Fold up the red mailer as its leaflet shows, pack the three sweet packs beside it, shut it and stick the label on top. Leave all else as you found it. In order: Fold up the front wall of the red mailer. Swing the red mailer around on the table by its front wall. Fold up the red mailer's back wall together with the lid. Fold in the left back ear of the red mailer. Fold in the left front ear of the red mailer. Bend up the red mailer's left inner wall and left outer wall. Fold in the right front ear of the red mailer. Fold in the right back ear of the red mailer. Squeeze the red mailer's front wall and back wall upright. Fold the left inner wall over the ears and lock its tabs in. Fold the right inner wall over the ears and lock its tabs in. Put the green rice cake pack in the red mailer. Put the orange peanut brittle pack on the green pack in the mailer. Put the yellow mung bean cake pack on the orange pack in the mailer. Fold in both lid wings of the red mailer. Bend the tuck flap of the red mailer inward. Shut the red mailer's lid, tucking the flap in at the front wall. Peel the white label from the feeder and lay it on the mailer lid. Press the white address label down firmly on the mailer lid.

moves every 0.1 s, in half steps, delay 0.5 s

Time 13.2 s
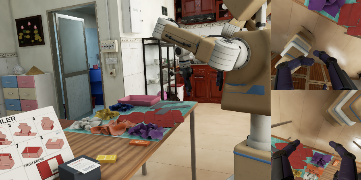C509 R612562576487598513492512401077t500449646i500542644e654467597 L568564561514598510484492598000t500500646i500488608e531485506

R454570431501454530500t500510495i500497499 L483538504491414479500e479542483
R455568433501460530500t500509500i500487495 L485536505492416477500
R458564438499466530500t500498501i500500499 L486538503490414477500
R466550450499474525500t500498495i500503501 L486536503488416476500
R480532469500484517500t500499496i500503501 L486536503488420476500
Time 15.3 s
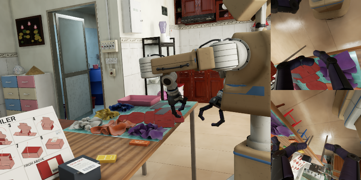C509 R586598540445582488562531427045t500469630i500530631e631510596 L556592565523592530428537442000t500500646i500488608e518518496

B502497503
B504491507
B507484511
B511478516
B514473520
B517468524
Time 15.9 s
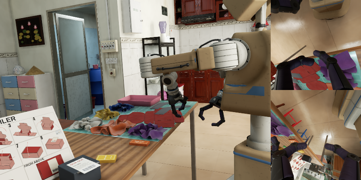C509 R586598540445583488562531428045t500469630i500530631e630510596 L556592565523592531428538442000t500500646i500488608e518518496

B520462529
B522457532
B524453535
B527449538
B530445542
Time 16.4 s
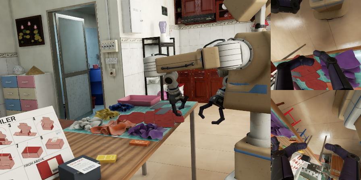C509 R589598548446582485566531431045t500469630i500530631e630510605 L557592571522592532431537438000t500500646i500488608e522518500

B531442544
B532440545
B533438546
B534437547
B536434550
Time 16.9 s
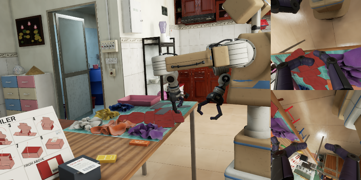C509 R592598568448582478574531440045t500469630i500530631e626510629 L558592587517592534440538430000t500500646i500488608e532518511

B535435549
B535435549
B535436549
B533438547
B532439545
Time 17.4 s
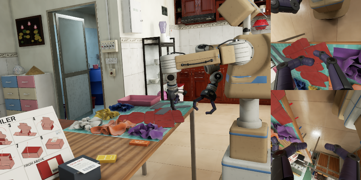C509 R592598595452582469583531454045t500469630i500530631e615510660 L555592607511592537453537420000t500500646i500488608e543518528

B531443543
B530445542
B528448539
B524453535
B522458532
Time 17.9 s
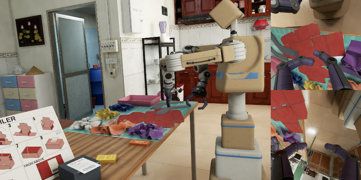C509 R587598625459582461591531471045t500469630i500530631e595510696 L549592630504592538469537413000t500500646i500488608e552518551

B520462529
B517467524
B514472520
B511478516
B508485512
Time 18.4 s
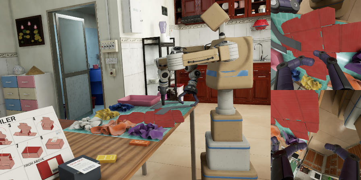C509 R580598645465582455594531484045t500469630i500530631e578510716 L541592645498592538482537409000t500500646i500488608e556518567

B504491507
hold
hold
hold
hold
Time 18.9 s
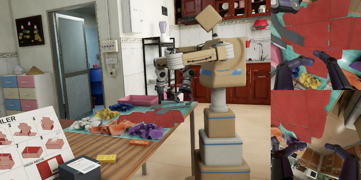C509 R575598656469582453595531491045t500469630i500530631e568510726 L536592652496592538488537408000t500500646i500488608e556518575

hold
hold
hold
R501508496499500502500 L498520506501500498500
R502520490500498504500 L491548512504498495500
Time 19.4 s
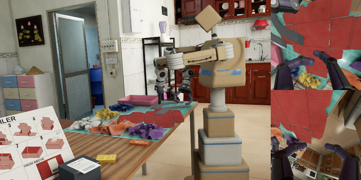C509 R575598656469582453595531491045t500469630i500530631e567510727 L536592652495592538489537408000t500500646i500488608e557518576

R499528487500498506500 L485572518507498492500
R499530487500498506500 L480586518507498492500
R499532487500498506500 L482582519505498491500
R499534485499498508500 L485568516505498493500
R499532485497498507500 L493548508
R501528486498498506500 L499532502
